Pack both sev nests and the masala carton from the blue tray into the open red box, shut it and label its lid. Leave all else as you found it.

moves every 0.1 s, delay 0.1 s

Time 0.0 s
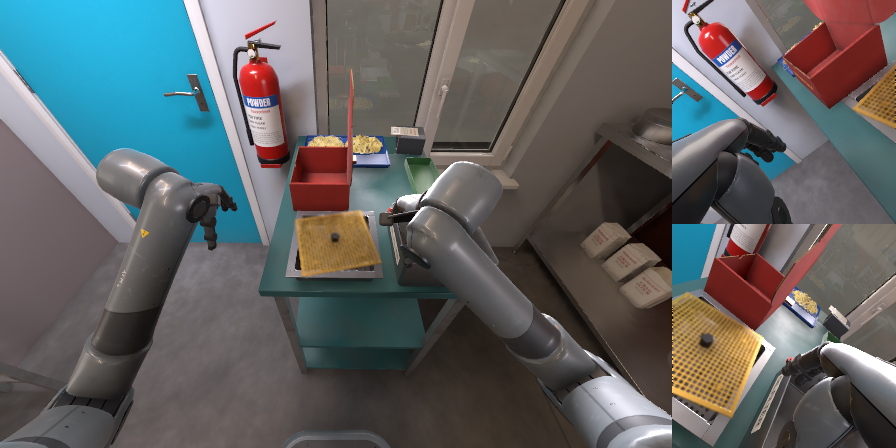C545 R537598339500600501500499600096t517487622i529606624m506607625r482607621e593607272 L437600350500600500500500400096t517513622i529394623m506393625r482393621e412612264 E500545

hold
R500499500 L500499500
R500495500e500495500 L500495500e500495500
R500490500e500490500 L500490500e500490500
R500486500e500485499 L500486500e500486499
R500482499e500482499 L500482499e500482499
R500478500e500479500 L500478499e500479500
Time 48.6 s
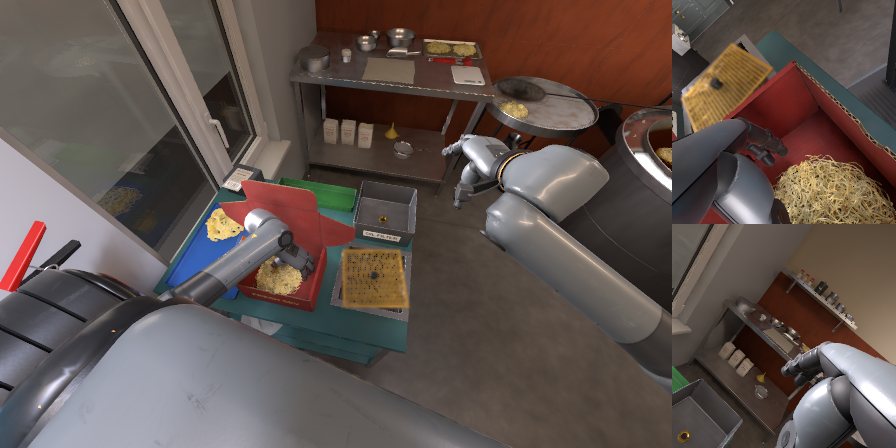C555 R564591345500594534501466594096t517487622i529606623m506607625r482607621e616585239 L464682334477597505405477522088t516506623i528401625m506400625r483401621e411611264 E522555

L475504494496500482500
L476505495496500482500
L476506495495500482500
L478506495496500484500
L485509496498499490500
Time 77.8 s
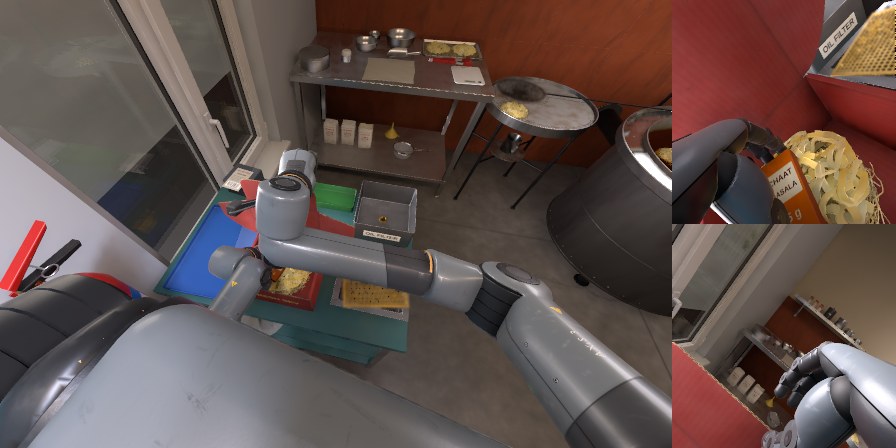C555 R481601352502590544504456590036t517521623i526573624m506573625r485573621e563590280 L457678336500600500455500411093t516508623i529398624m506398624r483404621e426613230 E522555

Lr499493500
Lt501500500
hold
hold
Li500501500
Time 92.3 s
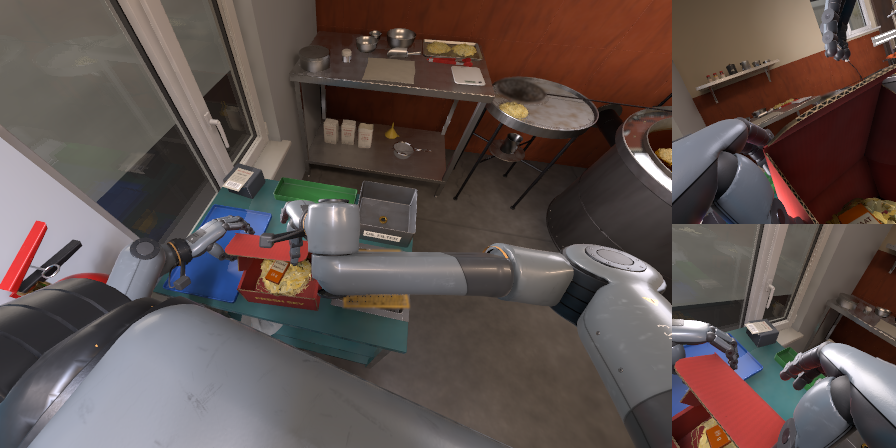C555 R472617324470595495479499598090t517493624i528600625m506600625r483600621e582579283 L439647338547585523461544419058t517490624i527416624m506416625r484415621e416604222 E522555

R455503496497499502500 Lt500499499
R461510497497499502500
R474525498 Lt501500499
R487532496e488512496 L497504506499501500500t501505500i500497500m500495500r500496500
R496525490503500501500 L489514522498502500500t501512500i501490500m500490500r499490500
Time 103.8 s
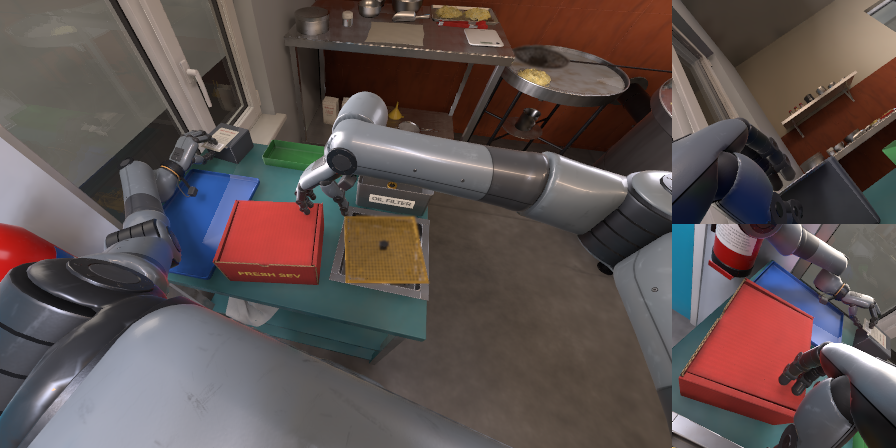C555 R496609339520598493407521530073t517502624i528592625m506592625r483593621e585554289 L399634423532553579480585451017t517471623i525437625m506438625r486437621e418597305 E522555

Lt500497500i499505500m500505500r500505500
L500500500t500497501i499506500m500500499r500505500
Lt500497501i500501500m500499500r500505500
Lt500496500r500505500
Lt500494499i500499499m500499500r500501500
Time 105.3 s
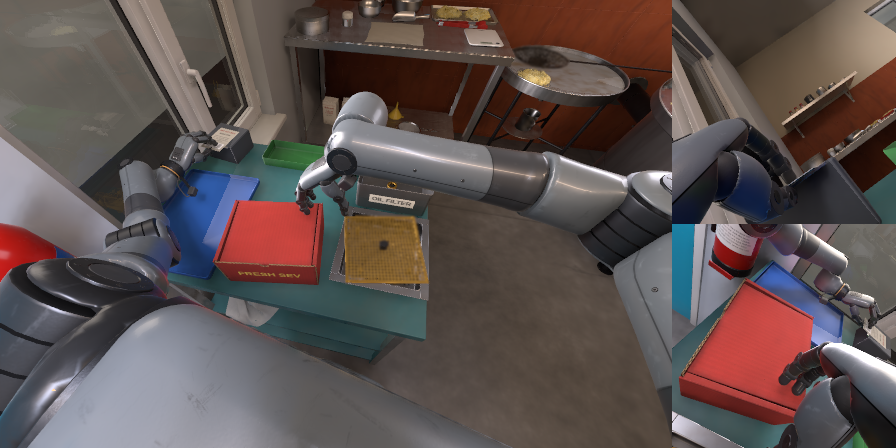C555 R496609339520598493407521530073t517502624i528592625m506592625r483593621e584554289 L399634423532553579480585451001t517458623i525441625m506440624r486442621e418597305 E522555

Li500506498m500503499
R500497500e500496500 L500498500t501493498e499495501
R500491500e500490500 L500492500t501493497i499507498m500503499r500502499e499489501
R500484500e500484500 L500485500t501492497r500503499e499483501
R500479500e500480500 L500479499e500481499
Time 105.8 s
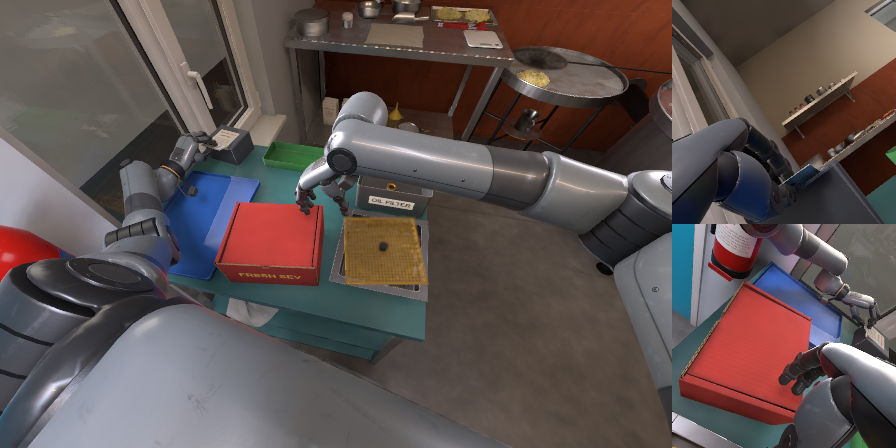C555 R496609339520598493407521530073t517502624i528592625m506592625r483593621e585554288 L399634423532553579480585451000t517456622i524442624m506441624r487444620e418596305 E522555

R500474499e501477500 L500473498r500501500e500482496
R500472499e501475500 L500470499m500502499e500483495
R500475500e501477500 L500474500e500481498
R500479500e500479500 L500478500m500503499e500479500
R500479500e501478500 L500478500e500478500
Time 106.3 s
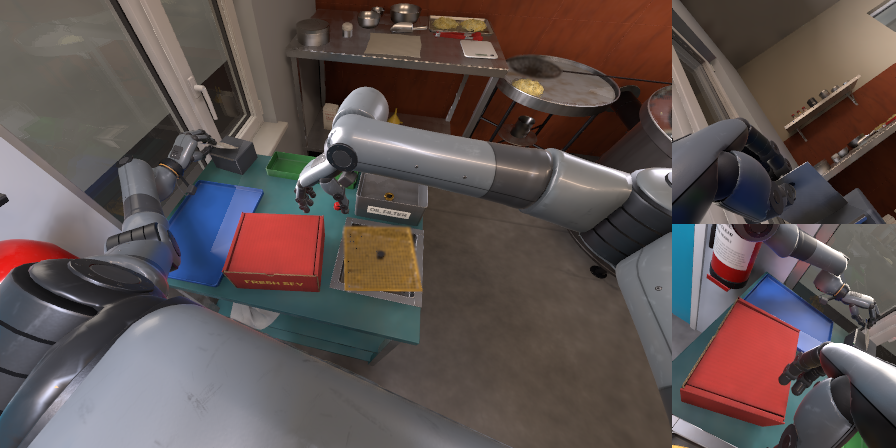C555 R496608339520598493407521530073t517502624i528592625m506592625r483593621e585554289 L399632423532553579480585451000t517455622i524443624m506441624r487445620e418598304 E522555

R500478500e500478500 L500478500e500477501
R500478500e500478500 L500479500e500477502
R500478500e500479500 L500478500e500479500
R500480500e501480500 L500478500e500480500
R501481500e501480500 L500480500e500479500
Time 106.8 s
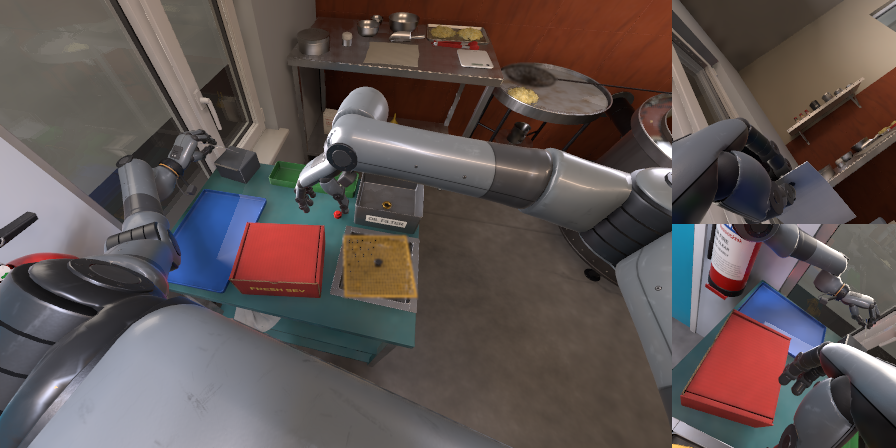C555 R496607339520598494407521530073t517502624i528592625m506592625r483593621e585553289 L399632423532553579480585451000t517455622i524443624m506441624r487445620e418598304 E522555

R500480499e501480500 L501480500e500479501
R500479500e500479500 L500479500e500479500
R500481500e500480500 L500481499e500478502
R500487500e500483500 L500486499e499475505
R500494499 Le499483505
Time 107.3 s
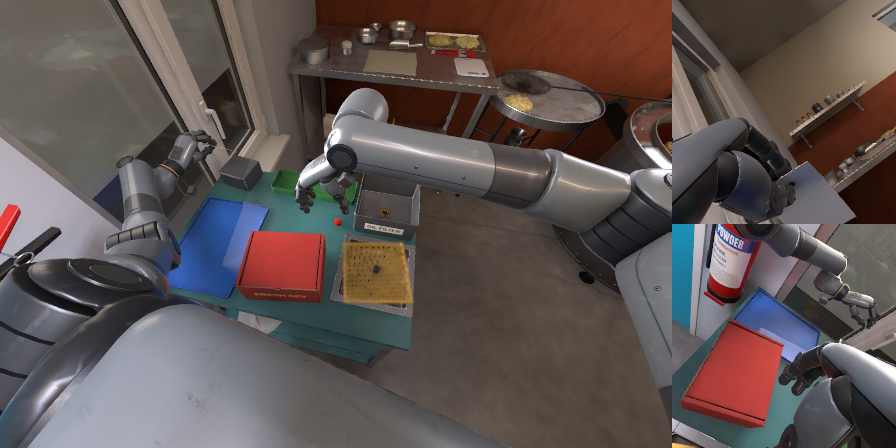C555 R496609339520598494407521530073t517502624i528592625m506592625r483593621e585554289 L399634423532553579480585451000t517455622i524443624m506441624r487445620e418597305 E522555

hold
hold
hold
L500499500
hold
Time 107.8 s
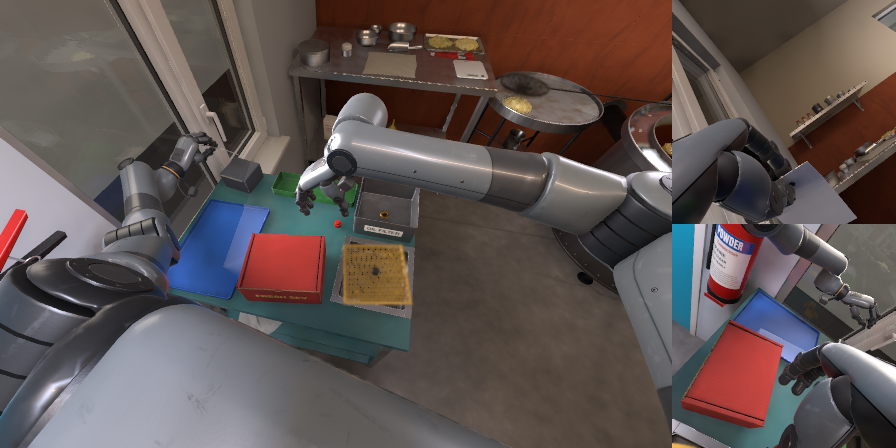C555 R496610339520598493407521530073t517502624i528592625m506592625r483593621e585554288 L399634423532553579480585451000t517455622i524443624m506441624r487445620e418596305 E522555

L507499494e502516484
L519500485500501500500e504532465
L530501478500502500500e506535457
L536499475501503500500e508531457
L540499472501503500500e510527457
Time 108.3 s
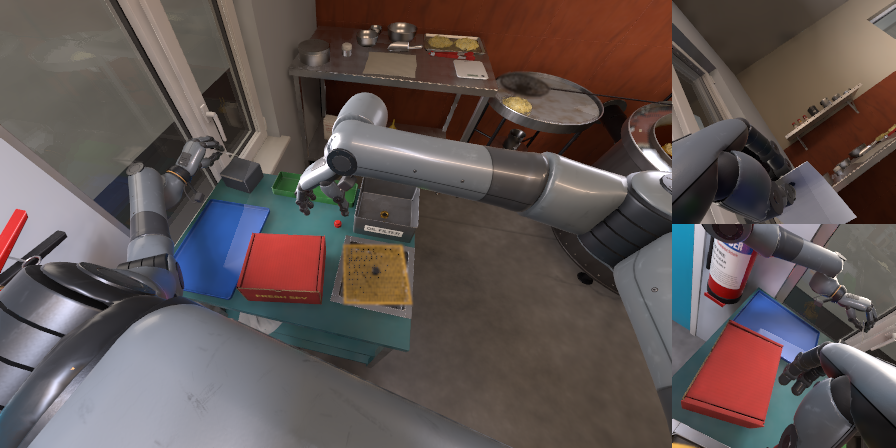C555 R496609339520598493407521530073t517502624i528592625m506592625r483593621e585554289 L410634415534553578479585451000t517455622i524443624m506441624r487445620e420609289 E522555

L541499471501503500500e511522458
L541499471501503500500e511516461
L542500471500503499500
R500500500 L542501471500503499500t501495498m500503498
L541501471500503500500
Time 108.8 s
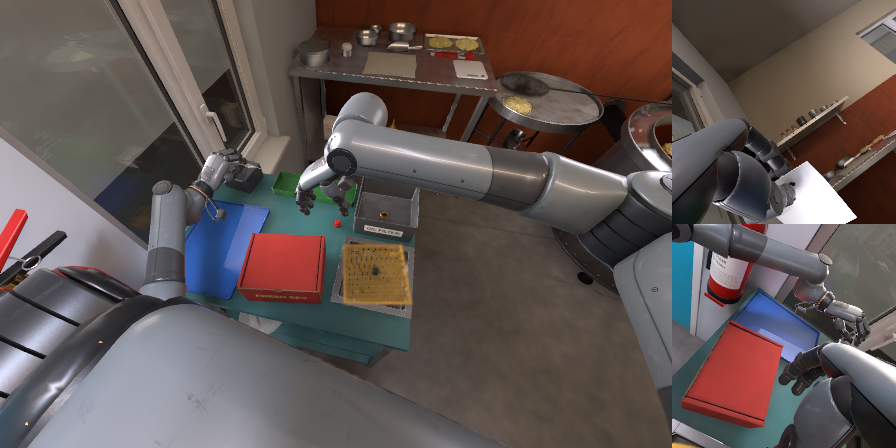C555 R496609339520598493407521530073t517502624i528592625m506592625r483593621e585554289 L433635399537553576477585452000t517455622i524443624m506441624r487445620e426619267 E522555

L540500473500503500500
L526500483
L510500494501502500500
hold
L499500501
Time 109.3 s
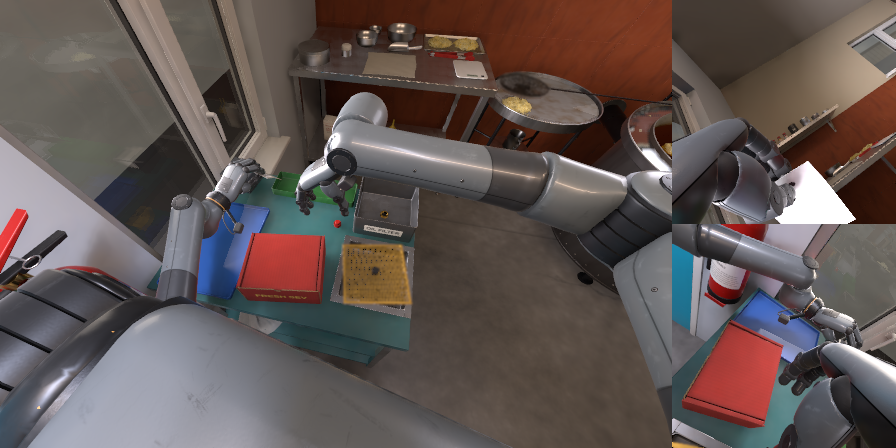C555 R496609339520598493407521530073t517502624i528592625m506592625r483593621e584554289 L444635391540553575475585454000t517456622i524443624m506442623r487445620e430620259 E522555

Le494498499
Le483494498
Le472490498
Le469487499
L499500500e471485501
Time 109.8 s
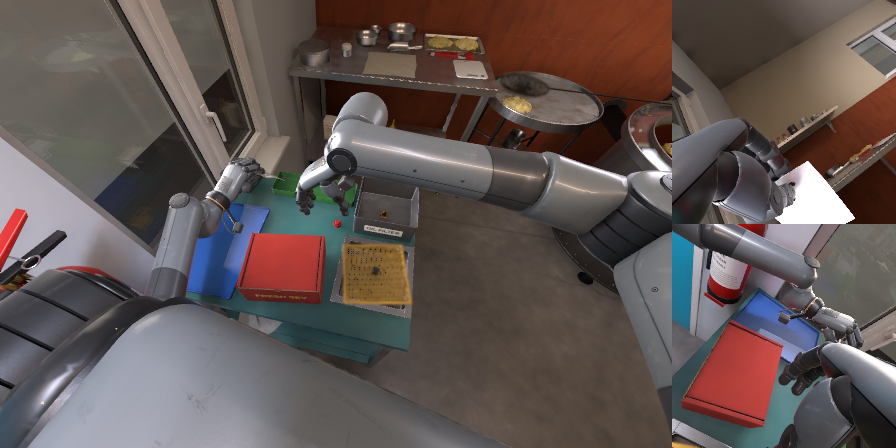C555 R496609339520598493407521530073t517502624i528592625m506592625r483593621e584554289 L444634391540553575475585454000t517456622i524443624m506442623r487445620e420616258 E522555

Le474485503
Le476486504
L501499500e478486505
R500503499 L503499492500499500500e484489496
R498512499501502500500 L508501471500496500500e496496471
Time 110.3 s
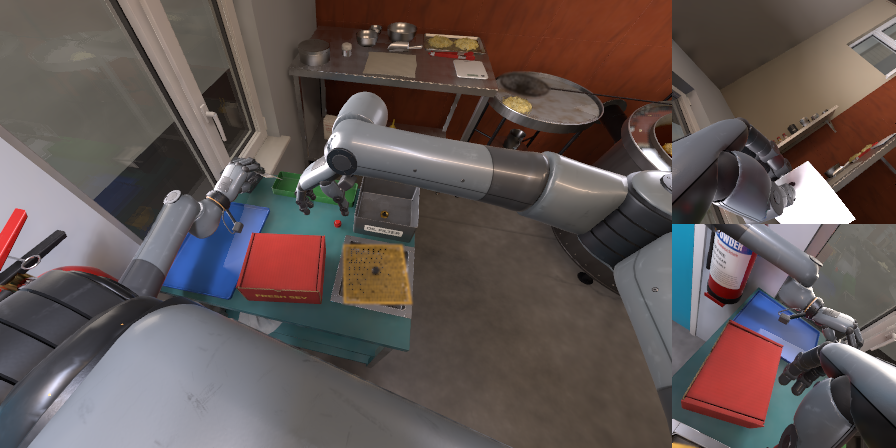C555 R496610339520598493407521530073t517502624i528592625m506592625r483593621e585554288 L444634390539553575476585453000t517456622i524443624m506442623r487445620e408609259 E522555

R497519498502504500500 L514502453500494500500e508501450
R497521497502504499500 L517500446500493500500e517502443
R497522497502503499500 L517500446500493500500e524500442
R496522499502504500500 L516502447500493500500e531498443
R496522500502504500500 L516503448500493500500e538494444
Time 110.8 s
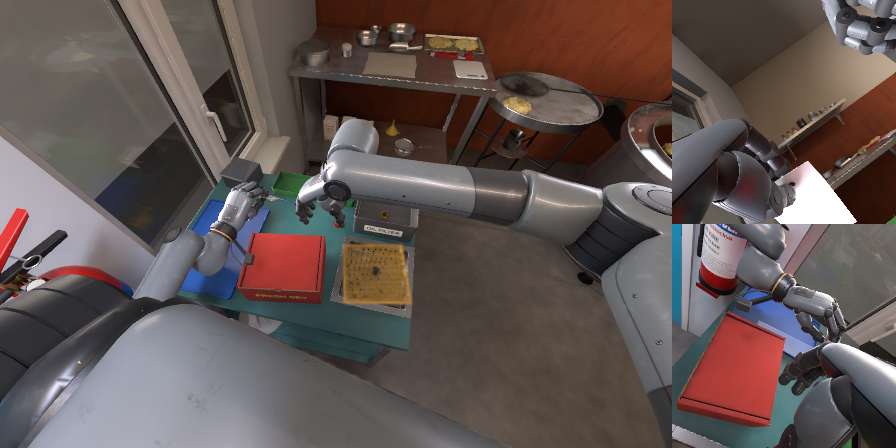C555 R494621339521598495410521537073t517502624i528592625m506592625r483593621e583559289 L452635363529553580482585450000t517456622i524443624m506442623r487445620e417609229 E522555

R496523500502503499500 L517503448500493500500e544489445
R496522499502503499500 L517503448500493500500e550484448
R496522498502504500500 L516506449500493500500e548479454
R497522498502504500500 L513513456501494500500e537480467
R496522499502504499500 L507525472e518491487
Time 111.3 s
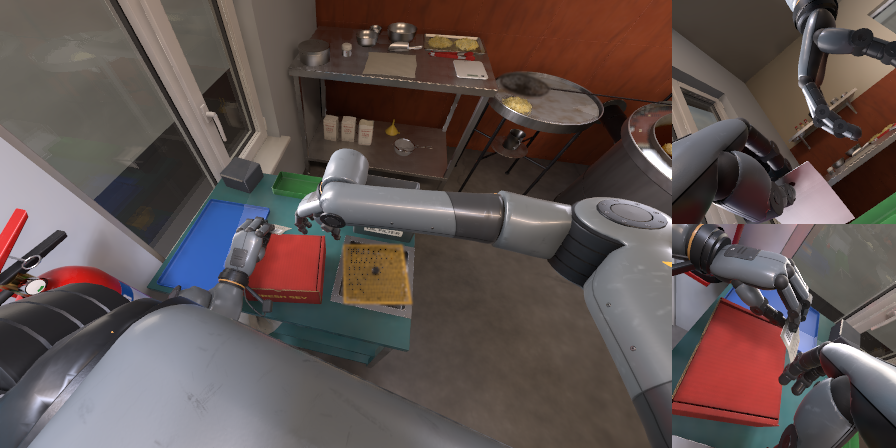C555 R491633338521598496413521544073t517502624i528592625m506592625r483593621e580565289 L459638336517553583489585448000t517456622i524443624m506442623r487445620e441599204 E522555

R493521500502503499500 L502533484e503500500
R489521501501503500500 L498534488e495503504
R484520501501502500500 L496529486e492501503
R480518500 L497523484e491500501
R477516499 L498517486e493499500
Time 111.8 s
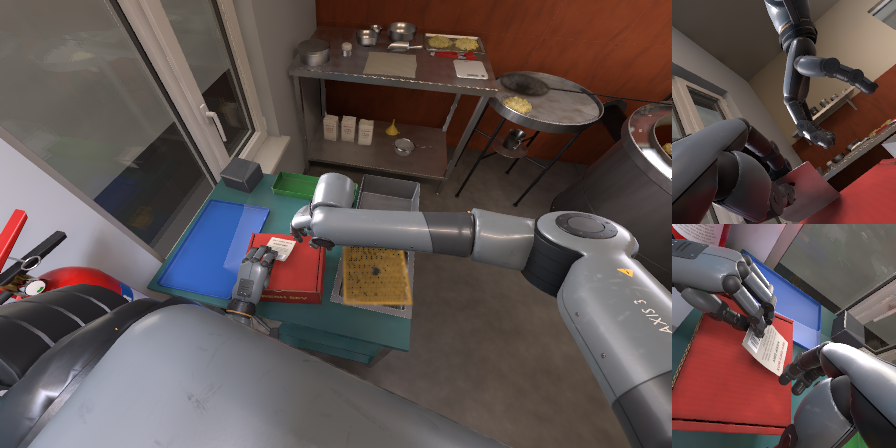C555 R485644338522597497415521548073t517502624i528592625m506592625r483593621e573571288 L459653327517552583489585449000t517456622i524443624m506442623r487445620e440600203 E522555

R474515500 L498509492e496499500
R474516501 Le498499500
R476517501 L500500501
R481517500
R490519498
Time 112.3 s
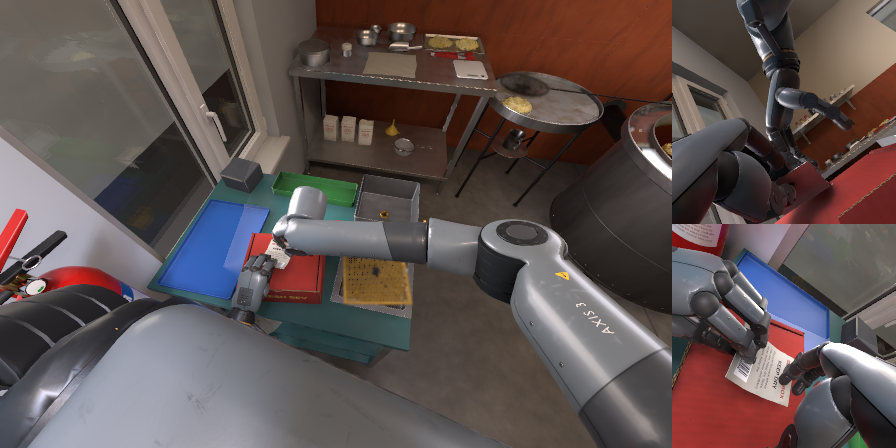C555 R472653338523597497415521548073t517502624i528592625m506592625r483593621e559577288 L459656326518553583489585448000t517456622i524443624m506442623r487445620e440600203 E522555

R497517497
hold
R500502499 Lt502495499i500506498
hold
hold
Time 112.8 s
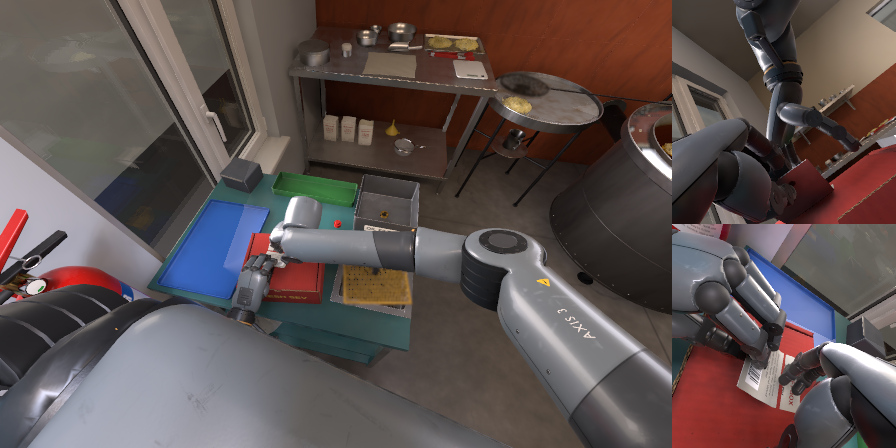C555 R471658338522598498415520548073t517502624i528591625m506592625r483593621e557579288 L459656326518553583489585449000t517456622i524443624m506442623r487445620e439600204 E522555

R501503500
Ri500501500
R501504500i500502500
hold
hold
Ri500503500 L500499502499500500500t501496498i500505498
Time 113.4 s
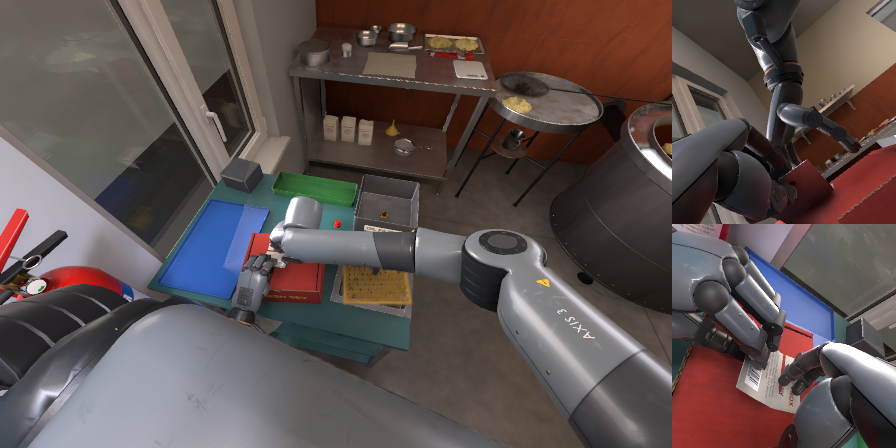C555 R470658338521598498415519548072t517502624i528590625m506592625r483593621e557579288 L458656326518553583489585449000t517456622i524443624m506443623r487445620e439600204 E522555

L500498503498500500500t500499500i500502500m500501500
Ri500504500 L501497504497500501500t500501500i500499500m500499500r500499500
L501498504495500501500t500502500m500498500r500498500
L501499505487500503500t500502500i500498500m500497500r500497500e486492496
Ri500505499 L501500507477500505500t500503500i500497500m500497500r500497500e467487499
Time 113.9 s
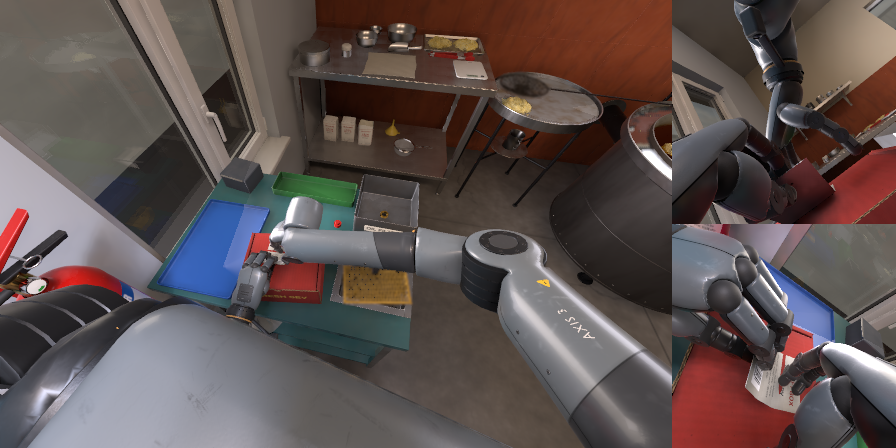C555 R470658338521598498415519548073t517502624i528590625m506592625r483593621e557579288 L459655327517559579488581443000t517457622i525442624m506441623r487444620e435598203 E522555

L501499508473500505500t501507500i500495500m500496500r500495500
L500498507473500505500t501511501m500497501r500495500
R500503500 L499500502476500505500t501512501i500498500e421479546
L499502497479500505500t500511501m500500501r500498501e429474556
L498501493483499504500e442470556
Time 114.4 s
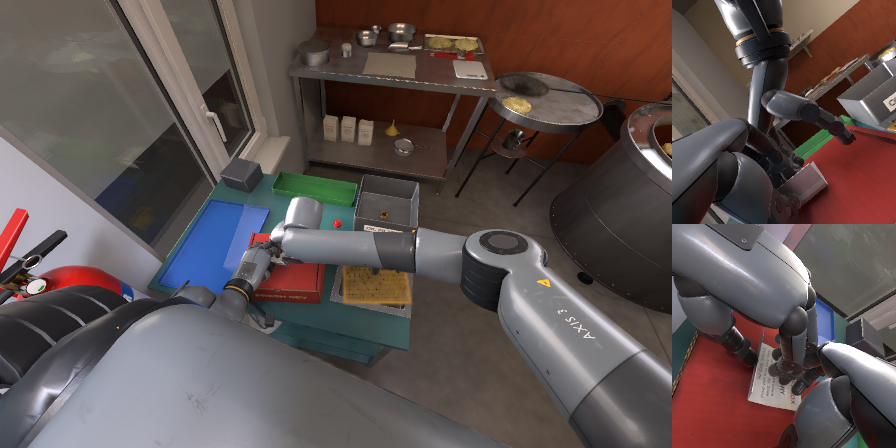C555 R471658338521598498415519548073t517502624i528591624m506592625r483593621e558579288 L459656328510589545482546413016t518469623i525437624m506437624r486438620e399587221 E522555

L497500489488499503500e457469550
Ri500505500 L496499485493500502500t499500500e473472529
L496498483t499496500e487479509
L497499488e495488500
Lt500497500e499496499
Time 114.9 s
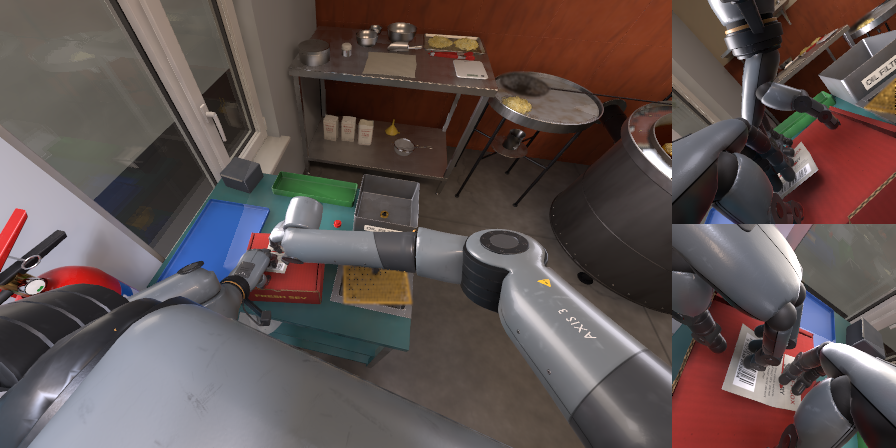C555 R471657338521598498415519548073t517502624i528592625m506592625r483593621e558579288 L457655320507595530481531407018t517472623i525437624m506437624r486437621e386574234 E522555

hold
hold
Ri500503500
Ri500503499
hold
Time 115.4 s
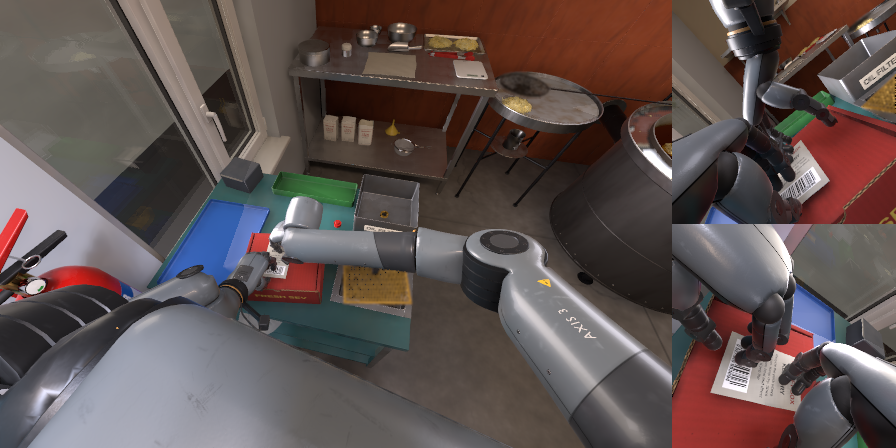C555 R470657338521598498415519548073t517502624i528592625m506592625r483593621e557579288 L457656319506595530481531407016t517470623i525437624m506437624r486437621e386575234 E522555

L499501501
hold
hold
R501500500 L479493507506498499500e498486493
R501497500i500503500 L460485514511496498500t500504500i500496500m500496500r500496500e500478480
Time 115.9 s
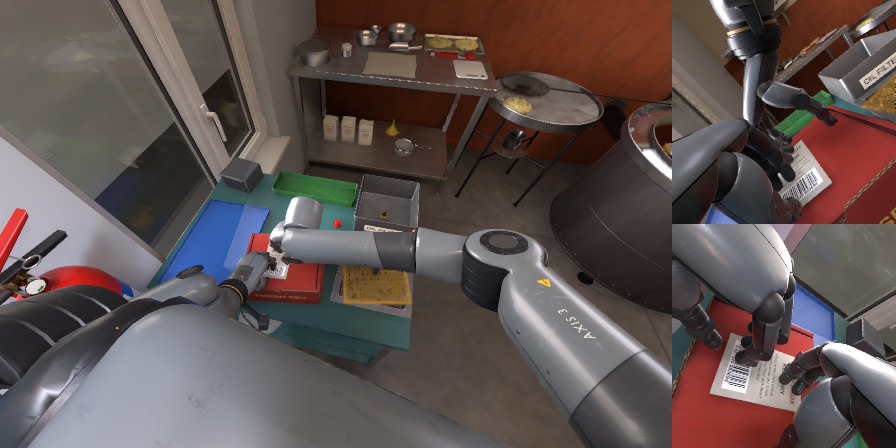C555 R471658338521598498415519548074t517502624i528592624m506592625r483593621e557579288 L456656320507595531481532407016t517470623i525437624m506437624r486437621e386572232 E522555

R500494500 L458478521511497498500t500509500i501491500m500490500r499490500e500479481
R499492496i500498501 L463473526509497499500t500514500i501486500m500485500r499489500e499484491
R497495484 L468469530507497499500t500517500i502483500m500483500r499488500e497486499
R496499474i500497500 L472471530507498499500t500518500i502482500m500482500r499486500
R497504479 L483482519t500519500i502482500m500482500r498483500
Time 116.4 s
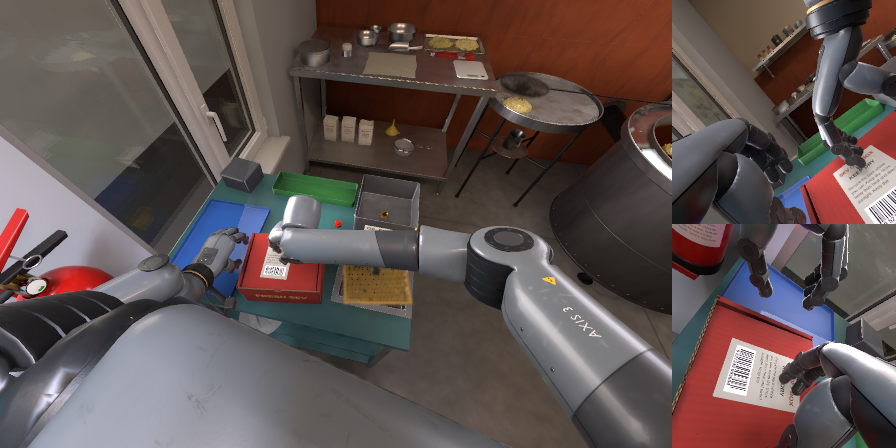C555 R470655333522598498415520548074t517502624i528593625m506592625r483593621e560579287 L436642333507588547488548413049t517486624i527420624m506420624r485424621e385563228 E522555

R498508490i500499500 L494493506502499500500t500518500i502483500m500482500r498480500
R499508497 Lt500518498i502484499m500483500r498480500
R500507499 Lt500512498i501489499m500487500r499487500
Lm500493500r499491499
R501503499 Li500498500
